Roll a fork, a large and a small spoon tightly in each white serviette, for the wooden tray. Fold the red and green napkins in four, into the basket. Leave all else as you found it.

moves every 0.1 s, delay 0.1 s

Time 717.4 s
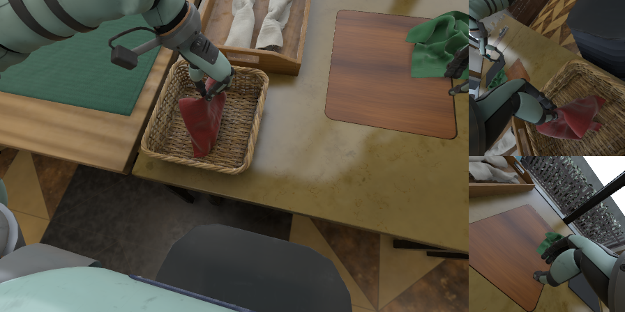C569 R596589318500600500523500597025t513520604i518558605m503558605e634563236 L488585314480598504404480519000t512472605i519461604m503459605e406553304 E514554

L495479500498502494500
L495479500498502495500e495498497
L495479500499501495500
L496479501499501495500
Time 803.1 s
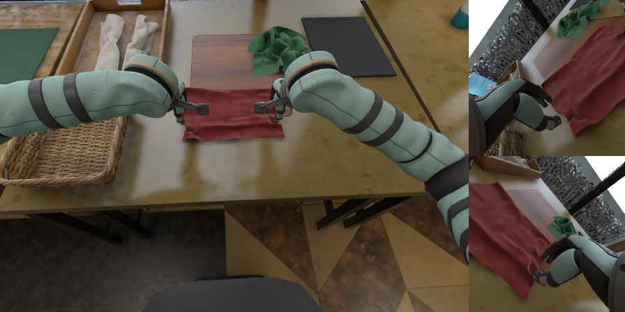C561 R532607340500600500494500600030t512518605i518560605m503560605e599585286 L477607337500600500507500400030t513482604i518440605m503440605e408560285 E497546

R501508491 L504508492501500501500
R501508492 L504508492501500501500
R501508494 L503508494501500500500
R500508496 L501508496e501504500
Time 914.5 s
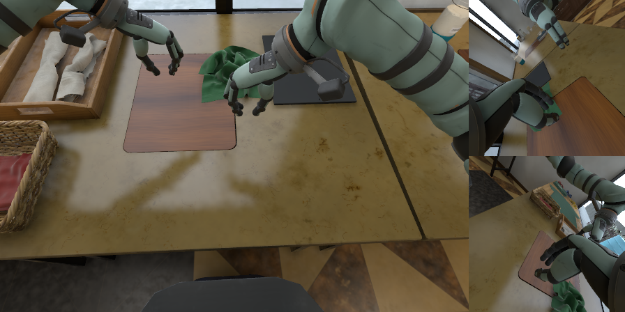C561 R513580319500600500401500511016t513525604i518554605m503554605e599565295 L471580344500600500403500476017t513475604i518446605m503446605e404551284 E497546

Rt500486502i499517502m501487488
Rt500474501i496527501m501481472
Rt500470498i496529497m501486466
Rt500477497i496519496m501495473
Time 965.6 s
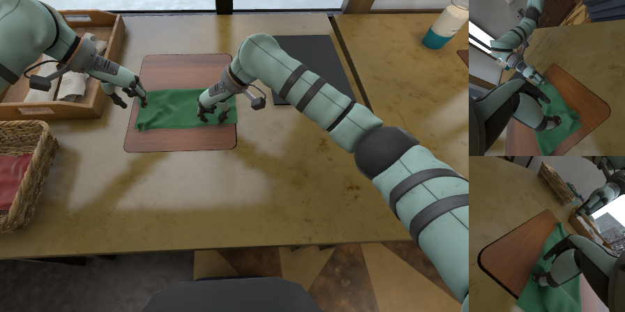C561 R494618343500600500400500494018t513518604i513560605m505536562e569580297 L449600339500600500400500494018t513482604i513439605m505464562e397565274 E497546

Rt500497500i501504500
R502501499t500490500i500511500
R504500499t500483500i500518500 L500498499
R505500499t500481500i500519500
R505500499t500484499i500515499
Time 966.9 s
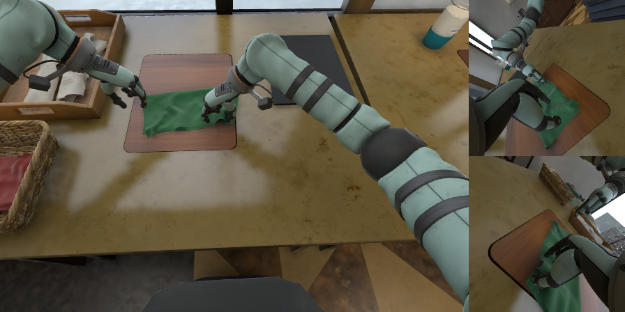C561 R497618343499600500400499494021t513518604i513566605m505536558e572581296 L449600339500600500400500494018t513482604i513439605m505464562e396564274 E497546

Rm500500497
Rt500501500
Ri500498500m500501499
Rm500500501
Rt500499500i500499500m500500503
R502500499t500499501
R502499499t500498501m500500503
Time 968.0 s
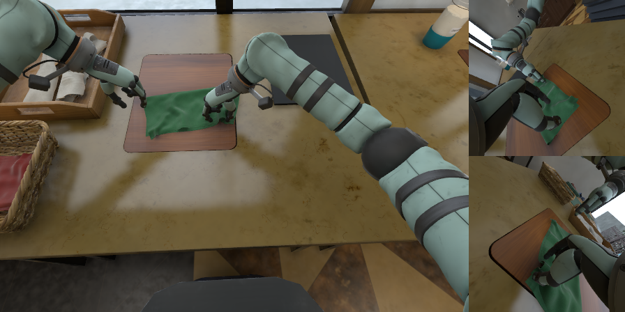C561 R497617343500600499400500495019t513518604i513562605m505536560e572580296 L449600338500600500400500494018t513482604i513439605m505464562e396564274 E497546

R501492499t500496500i500502500m500500502
R500489499t500490500i500508500
R500488499t500486500i500512500
R501487498
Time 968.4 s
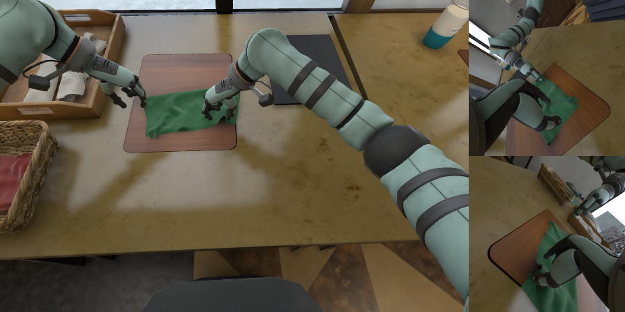C561 R497614343500600500400500495027t513513604i513567605m505536562e573579297 L449600338500600500400500494018t513482604i513439605m505464562e396564274 E497546

R501485499
R501483500
R501482501
R501482501
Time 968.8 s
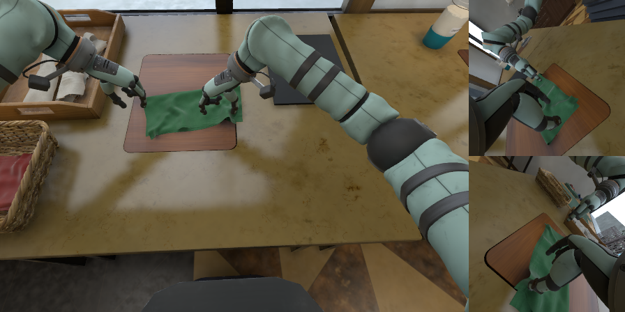C561 R498608343500600500400500495039t513504604i513574605m505536562e573575299 L449600338500600500400500494018t513482604i513439605m505464562e396564274 E497546

R500482500
R500482500
R501489500
R501495499
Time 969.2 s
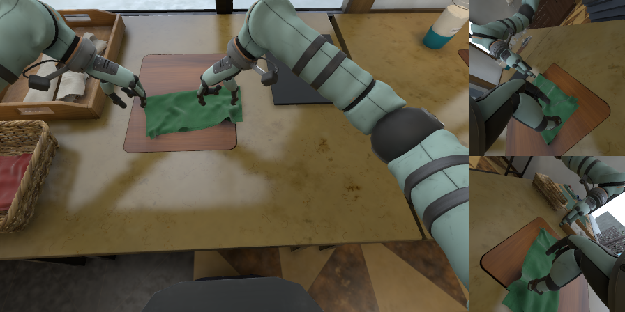C561 R497601344501600500400501495039t513504604i513574605m505536562e573572300 L449600338500600500400500494018t513482604i513439605m505464562e396564274 E497546

hold
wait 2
Lt499503501i500496501m500500504
Lt499512502i501487502m499497518
Lt500521501i502481501m498479536
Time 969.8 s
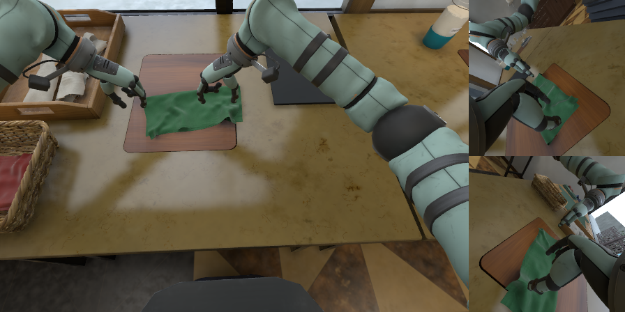C561 R497601344500600500400500495039t513504604i513574605m505536562e573572300 L449600338500600500400500494021t513484605i513437606m505464565e396564274 E497546

Lt500524499i503480499m498459537
Lt500518497i504484497m499451524
Lm500470508
Lt500504499m500482500
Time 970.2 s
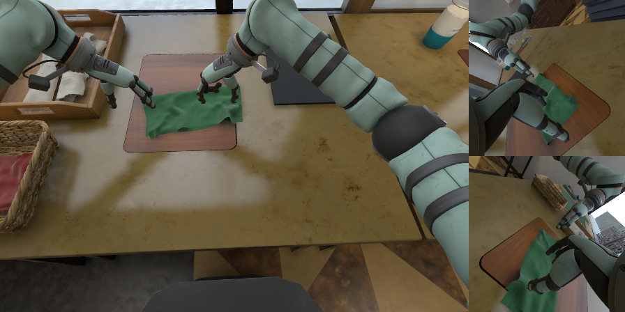C561 R497601344500600500400500495039t513504604i513574605m505536562e573572300 L449600338500600500400500494078t512508604i517414605m503421606e396564274 E497546

hold
hold
hold
Rt500498501i500503501m500500504
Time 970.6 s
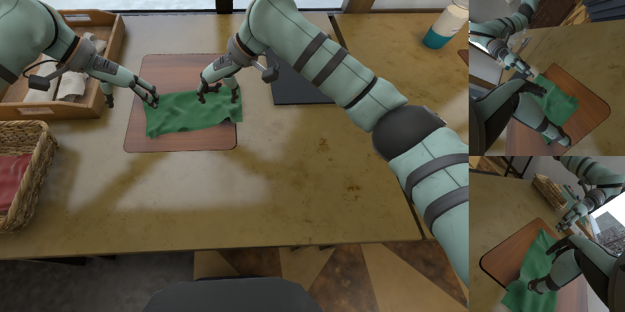C561 R497601344500600500400500495039t513504604i513574605m505536562e573572300 L449600338500600500400500494081t512511603i518411604m503411605e396564274 E497546

Rt500494500i502506501m499503518
Rt500491500i504511500m498522536
Rt500489499i505511499m498544538
Rt500491499m499545524
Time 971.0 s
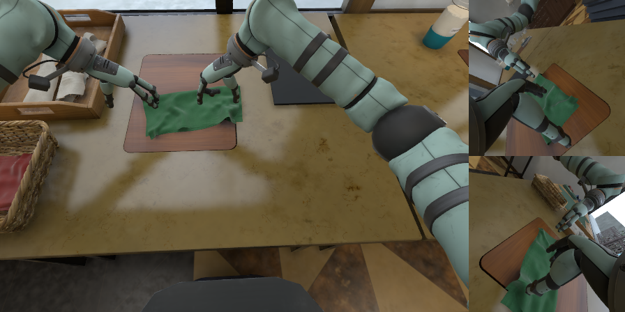C561 R497601344500600500400500495063t513495605i516586605m504554598e573572300 L449600338500600500400500494081t512511603i518411604m503411605e396564274 E497546

hold
Rm500516500
Rm500509500
Rm500505500
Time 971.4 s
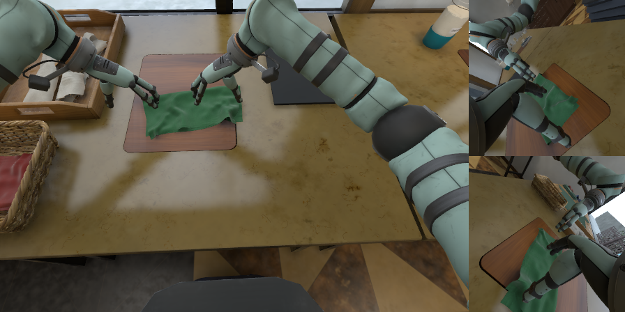C561 R497601344500600500400500495081t513490603i518589604m503588606e573572300 L449600338500600500400500494081t512511603i518411604m503411605e396564274 E497546

Rt500506501i500498500m500498499 Lt500498501i500502501m500503500
R499499498t500512501i500492501m500491499 L505499504t500493501i500508501m500508500
R496499497501499500500t500515501i500488501m500489500 L510499511500499500500t500489501i500512501m500513500
R496499497501498500500t500512500i500487500m500488500 L511499514500498500500t500488501i500512500m500513500
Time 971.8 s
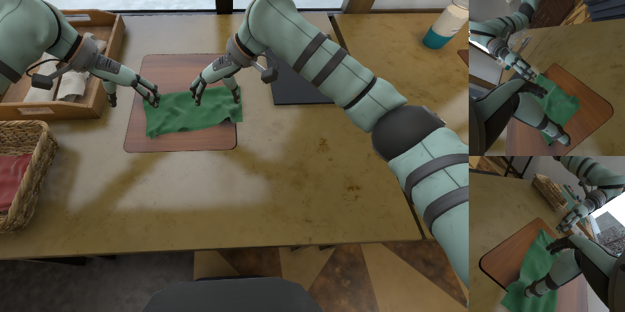C561 R497601343501600500400501494068t513500605i518581605m503581605e573572300 L451600341500600500400500494075t512506604i518419606m503418605e399565276 E497546

R496499497500498500500t500512500i500488500m500488500 L511499513i500511499m500512500
R495500497t500513500i500489500m500488500 L512499513501499500500t500494499i500511500m500512500
R495500497500499500500t500508500i500488500m500488500 L512499513501498500500t500496498i500512500m500512500
R496500497500498500500t500505500i500495500m500493500 L511499513t500493499i500506500m500507500
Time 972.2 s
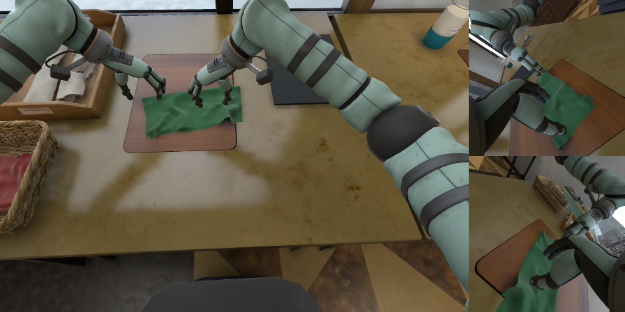C561 R494601343501600500400501492040t513514605i518566605m503567605e571572300 L456601347501600500400500491049t513495605i517433605m503433605e405565281 E497546

R496499497t500503500i500495500m500495500 L511500513500498500500t500489500i500505500m500505500
R496499497500499501500t500501500i500498500m500499500 L511500513t500493500i500501500m500501500
R496499497501498501500t500505499i500495499m500498499 L511499513501498500500t500497500i500504500m500502500
R496500496501498500500t499500500i500499500m501500500 L512498513i500501500
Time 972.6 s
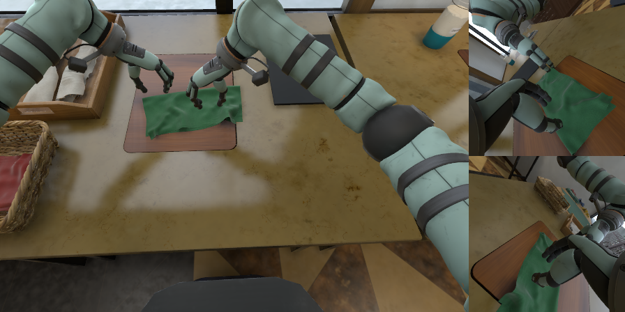C561 R492602342500600500401500489032t513517604i518561605m503562605e569572300 L460601354501600500401501489036t513486604i517438605m503438605e412564286 E497546

R495500496t500505500i500497500m500498500 L512499513501499500500t500496500i500502500m500502500
R494501497500498500500t500500501i500501500m500499500 L514502509501498500500t500495500i500502500
R493504498m500499500 L517505505500497500500t500499500i500501500
R491505498500498500500t500498500i500501500 L518506504500497500500t500498500i500501500
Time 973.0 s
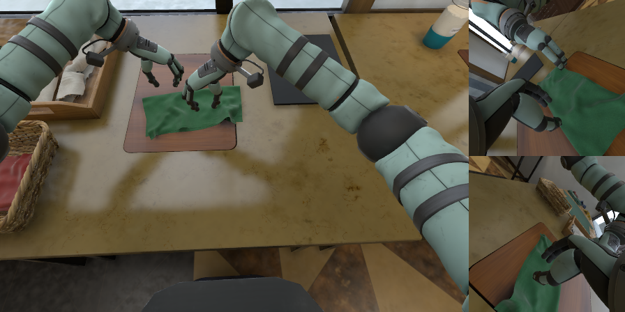C561 R489603341500600500401500487029t513519605i518560605m503561605e566573300 L466603359501600500401501486031t513483605i517440605m503439605e419564290 E497546

R492505498500497500500 L518506503i500499500
R492505498 L518506503501498500500
R492505498500498500500 L518506503501497500500
R492505498500498500500 L518506503
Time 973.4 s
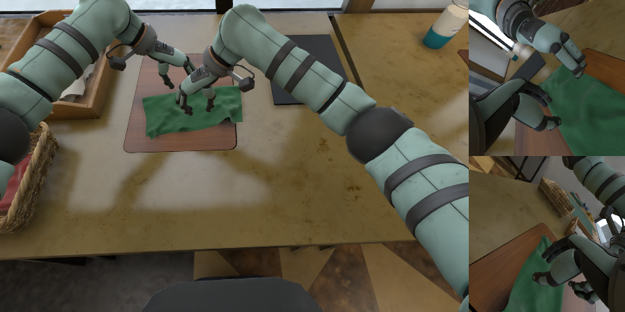C561 R485607340500600500401500483031t513518605i518561605m504561605e562573300 L474607361501600500402501483031t513482605i517439605m503440605e425565291 E497546

R492506498501498500500 L517506503500498500500
R495507498 L511507501
R499508498 L505508499
R501509498 L501508498
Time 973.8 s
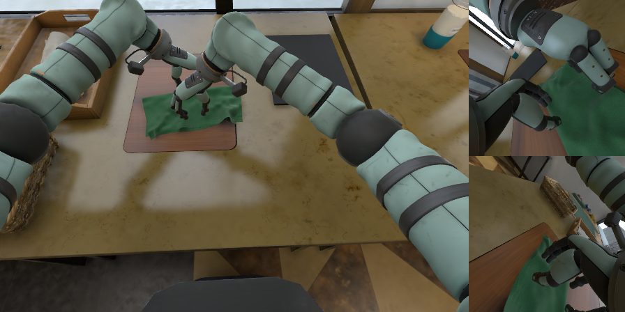C561 R483610340500600500402501481031t513518605i518561605m504561605e559574299 L479611362501600500402501481031t513482605i517439605m503440605e429567292 E497546

R501508499 L500508498
R500504499 L500505498
R500501498
hold
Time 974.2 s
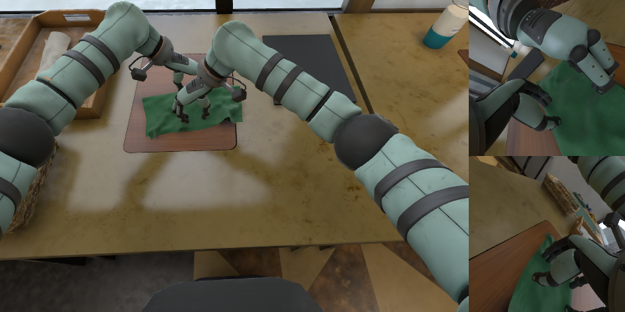C561 R483613340500600501402501481031t513518605i518561605m504561605e559576299 L479613362501600500402501481031t513482605i517439605m503440605e430568292 E497546

hold
R501498499
hold
R501500499 L500500499
R501503499500499501500 L500503499
R500506499 L500505498501499500500
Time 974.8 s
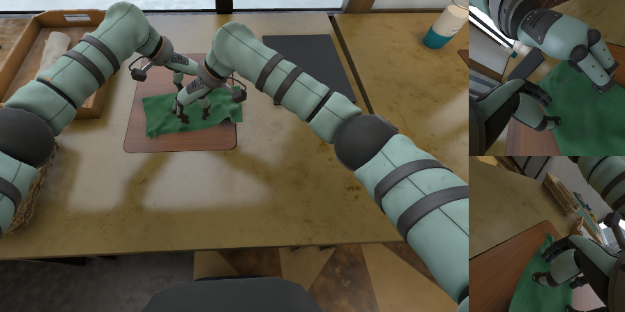C561 R483614340500600501402500481031t513518605i518561605m504561605e559576298 L479614362501600500402501481031t513482605i517439605m503440605e430568292 E497546

R500507499 L500506498
R501505499499500500500 L500505498
hold
hold
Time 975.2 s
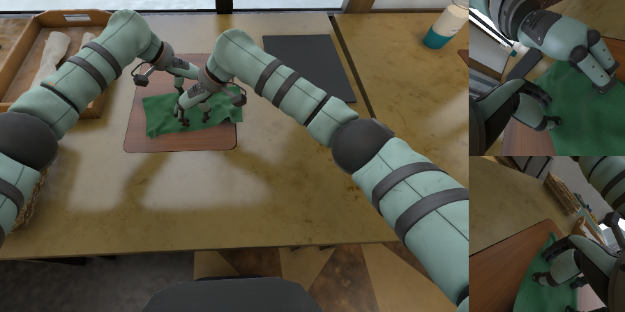C561 R483617340500600499402500480031t513518605i518561605m504561605e558577298 L479617362501600501402501480031t513482605i517439605m503440605e430570291 E497546

hold
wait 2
R500499499 L500499499
R500501499 L500500499
R501501498 L501501498
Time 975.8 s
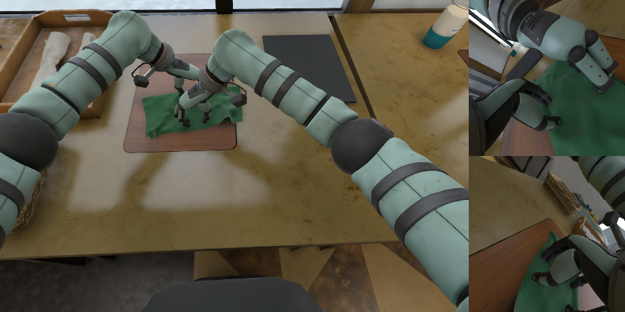C561 R483617340500600499402500480031t513518605i518561605m504561605e558577298 L479617362501600501402501480031t513482605i517439605m503440605e430570292 E497546

R501501498 L501501498
R501502499t500501500 L500502498
hold
hold
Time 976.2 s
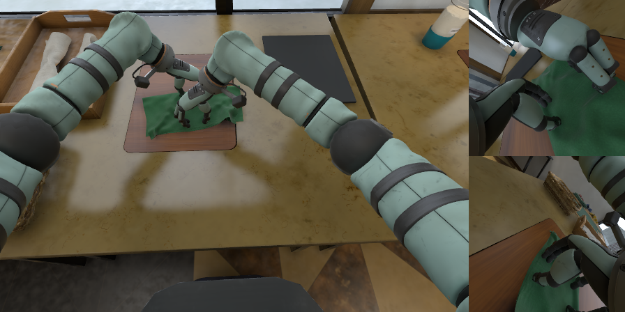C561 R483618341500600500402500480031t512518604i518561605m504561605e558578298 L479618363501600501402501480031t512482604i517439605m503440605e430570292 E497546

hold
Rt501505500i500496500m500496500 Lt501495500i500504500m500505500
hold
R500501499i500495500m500495500 Li500505500m500505500
Rt500505500i500495500m500495500 Lt501495500i500505500m500505500
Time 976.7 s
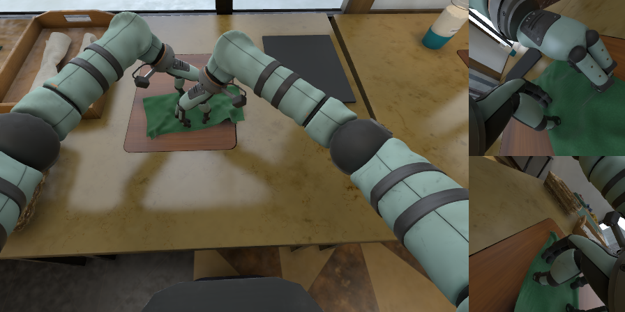C561 R483618341500600500402500480025t512520605i518558605m504558605e557577298 L479618363501600501402501480025t512480605i517442605m503444605e430570292 E497546

Rt500505500i500495500 Li500505500m500505500
Rt500505500i500495500m500495500 Lt500495500i500505500m500505500
Rt500505500i500495500m500495500 Lt500495500i500505500m500505500
Rt500506500i500495500m500495500 L501501499t500495500i500505500m500505500
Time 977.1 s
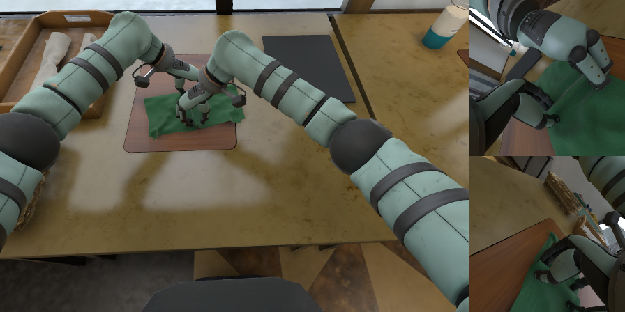C561 R483618341500600500402500480016t512523605i518552605m504552605e557577298 L479618363501600501402501480017t512478605i517448605m503449605e430570292 E497546

Rt501506500i500495500m500495500 Lt500494500i500505500m500505500
Rt501507500i500494500m500495500 Lt500494500i500505500m500505500
Rt501507499i500494500m500495500 L500502499t500493500i500506500m500505500
Rt500508499i500494499m500495500 Lt501493500i500506500m500506500
